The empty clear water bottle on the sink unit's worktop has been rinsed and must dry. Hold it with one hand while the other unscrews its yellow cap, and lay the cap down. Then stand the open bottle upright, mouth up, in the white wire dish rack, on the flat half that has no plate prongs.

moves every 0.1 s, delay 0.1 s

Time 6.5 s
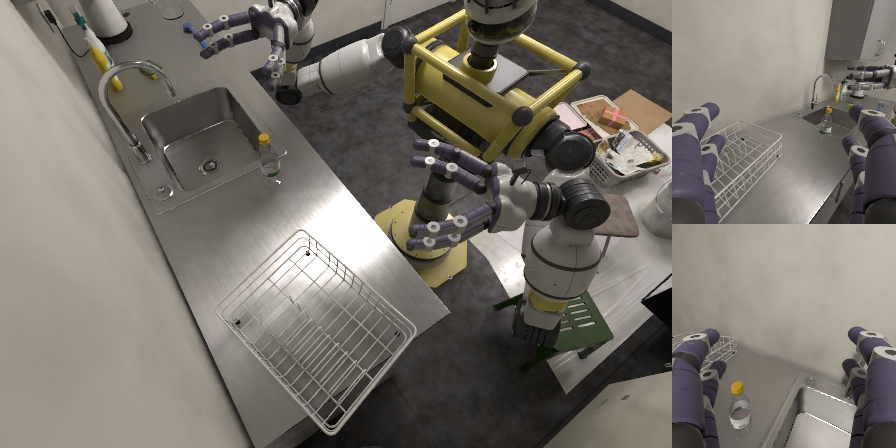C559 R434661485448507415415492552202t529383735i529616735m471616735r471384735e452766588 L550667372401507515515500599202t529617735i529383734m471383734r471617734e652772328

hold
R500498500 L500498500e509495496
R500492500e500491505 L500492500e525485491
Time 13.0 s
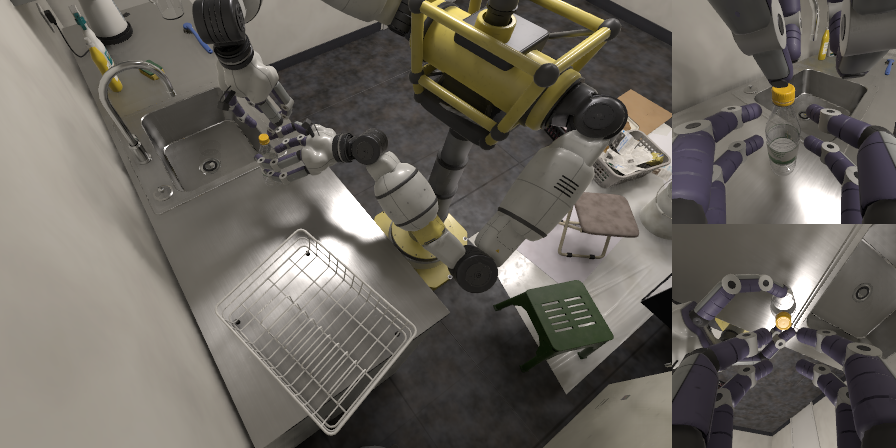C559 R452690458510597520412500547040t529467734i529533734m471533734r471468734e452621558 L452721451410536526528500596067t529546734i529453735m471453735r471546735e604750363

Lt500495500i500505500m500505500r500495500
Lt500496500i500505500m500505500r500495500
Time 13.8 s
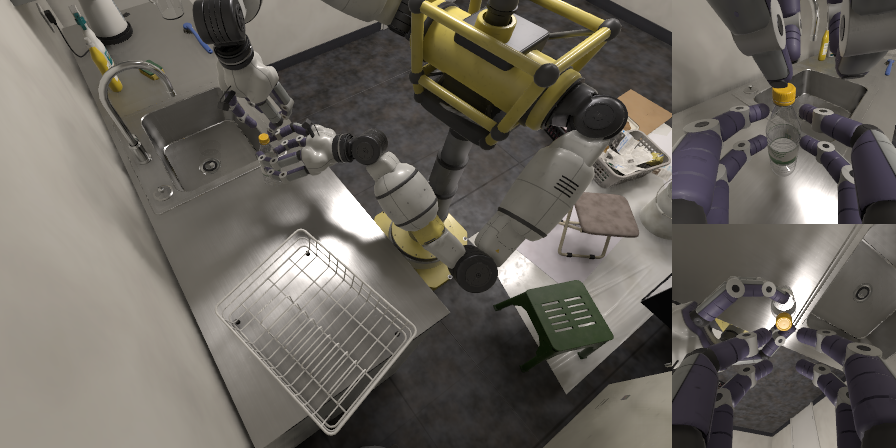C559 R452690458510597520412500547040t529467734i529533734m471533734r471468734e452621558 L452721451410536526528500596043t529534735i529466735m471459735r471541735e604751363

Lt500494500i500505500
Lt500495500i500505500
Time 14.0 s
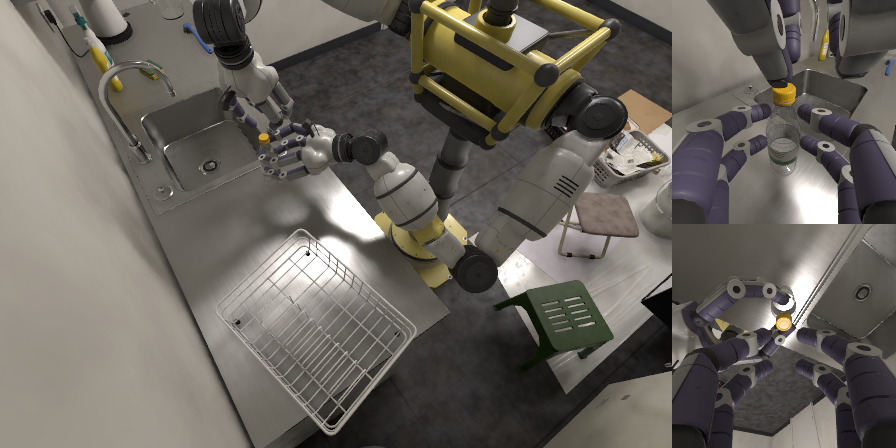C559 R452690458510597520412500547040t529467734i529533734m471533734r471468734e452621558 L452721451410536526528500596039t529532735i529468735m471459735r471541735e604751363

Lt500495500i500501500
Lt500492497i500512496m500514496r500486496
Lt500484494i500525491m500527492r500474492
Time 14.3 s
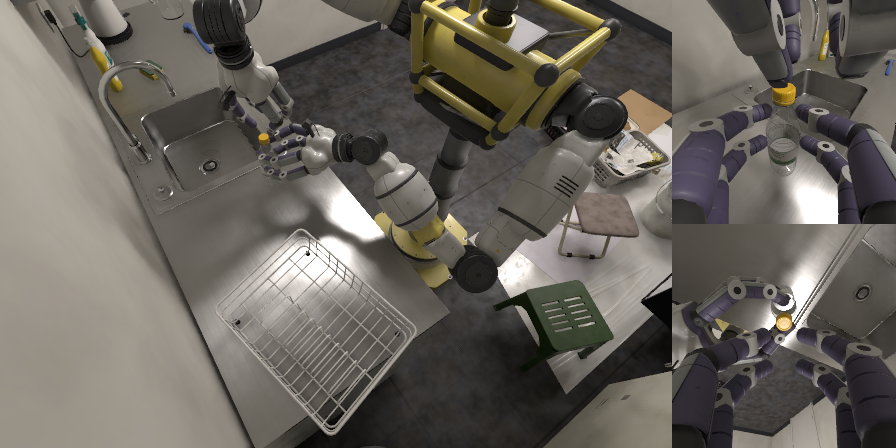C559 R452690458510597520412500547040t529467734i529533734m471533734r471468734e452621558 L452721451410536526528500596035t529529735i529469735m471459735r471540735e604751363

Lt500484493i500526490m500527491r500474492
Rt500505500i500496500m500496500r500504500 Li500526490m500526492
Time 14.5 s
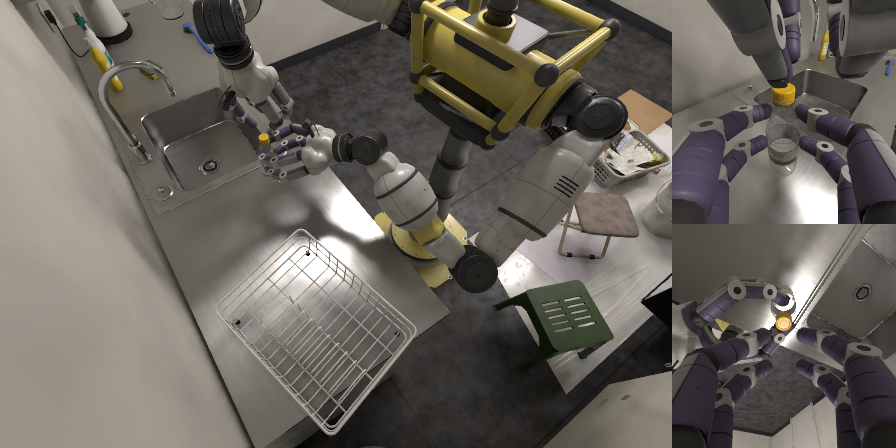C559 R452690458510597520412500547040t529467734i529533734m471533734r471468734e452621558 L452721451410536526528500596031t530528734i529471734m471462734r471538734e604751363

R499504499 Lt500484494m500526492r500475492
R497509498t500505500i500496500m500496500r500504500 Lt500484494i500525490m500526492r500475492
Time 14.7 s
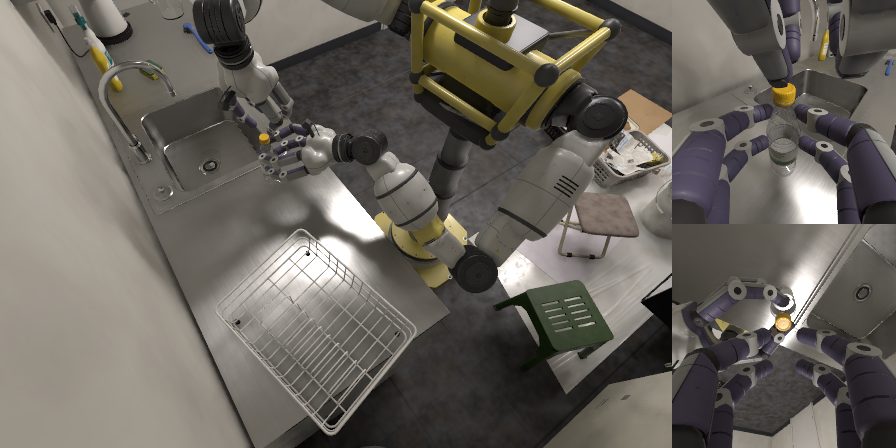C559 R452691458510598520412500547035t529470734i529531734m471531734r471469734e452621558 L452721451410536526528500596030t529527734i529472734m471463734r471537734e604751363

R497512499t500505500i500496500m500496500r500504500 Li500526490m500526491r500474491
R498511499t500505500i500496500m500496500r500504500 Lt500483493m500526491r500473491
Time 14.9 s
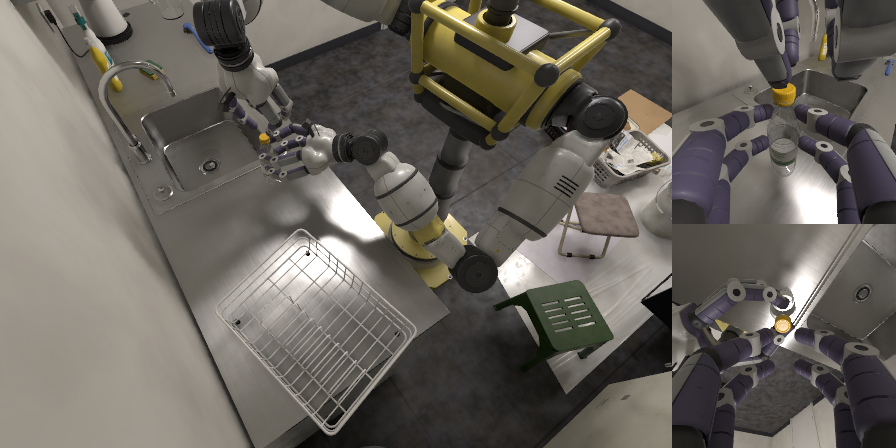C559 R452693457510597520412500547030t529473734i529529734m471529734r471472734e451623558 L452721451410536526528500596029t529527734i529472733m471464734r471537734e604751363

R500508500t500505500i500496500m500496500r500504500 Li500527490m500527491
R500504500t500505500i500496500m500496500r500504500 Li500527489r500472490
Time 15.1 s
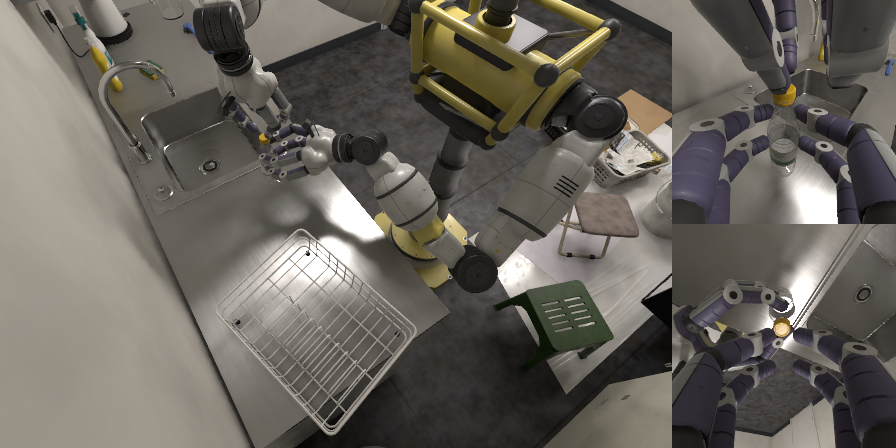C559 R451695457511597520412500547024t529477734i529526734m471526734r471474734e451623558 L452721451410536526528500596029t529526733i529472733m471464734r471536734e604751363

R500502500t500505500i500496500m500496500r500504500 Lt500482493i500528489m500528490
Rt500505500i500496500m500496500r500504500 Li500529489m500529490r500471490
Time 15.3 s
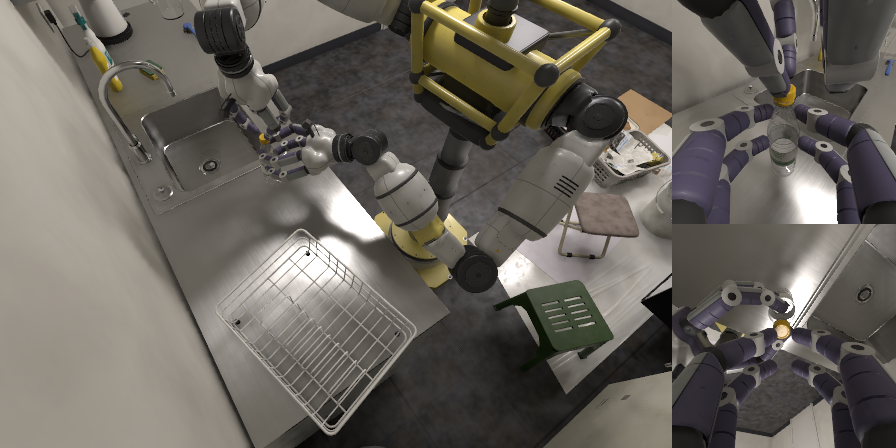C559 R451696457510597520412500547018t529480734i529524734m471524734r471477734e450624558 L452721451410536526528500596028t529526733i529472733m471464734r471536734e604751363

Rt500505500i500496500m500496500r500504500
Rt500505500i500496500m500496500r500504500 Lt500481492i500530488m500530489r500470489
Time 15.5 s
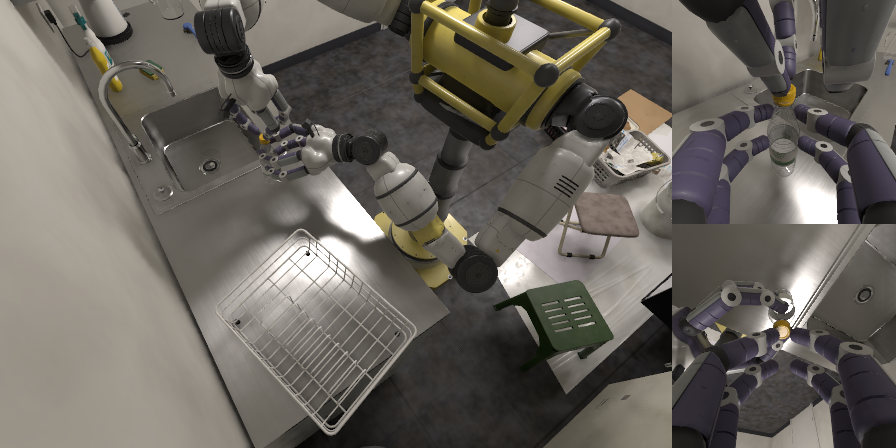C559 R451696457510597520412500547014t529482734i529522734m471522734r471478734e450624558 L452721451410536526528500596028t529526733i529473733m471464734r471536734e604751363

Rt500499500i500496500m500496500r500504500 Lm500531489
Ri500495500m500495500r500504500 Lt500480492i500531487r500469489
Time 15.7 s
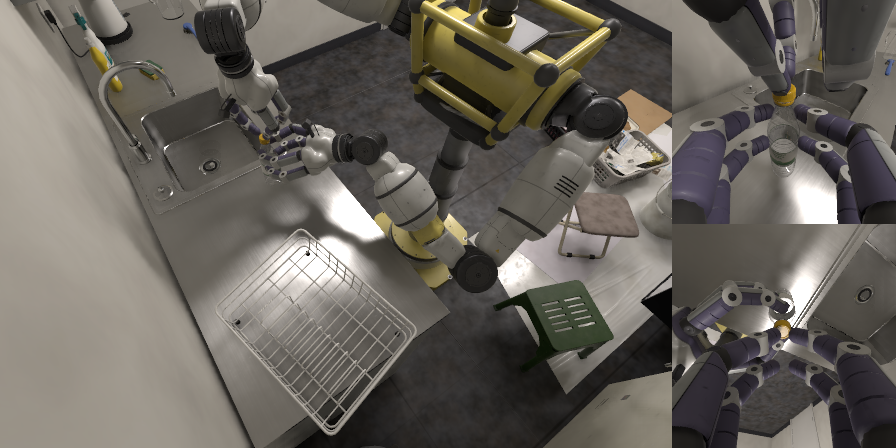C559 R451696457510597520412500547009t529484735i529519734m471519734r471481734e450624558 L452721451410536526528500596028t529526733i529473733m471464734r471536734e604750363

Ri500495500m500495500r500504500 Lm500532489r500468489
Ri500495500m500495500r500505500 Lt500480492i500532487m500532488
